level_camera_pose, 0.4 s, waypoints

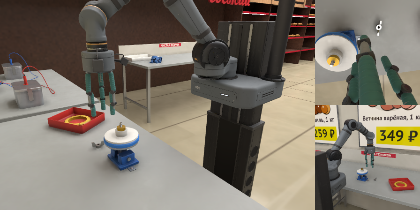R -186 276 713, 1 100 0, -95 1 30, 56. Base. Camera 444, 0 34 94, 100 -1 0
R453569428501600500405501530056 B500500500

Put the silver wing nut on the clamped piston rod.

R444587436501600500402501520056
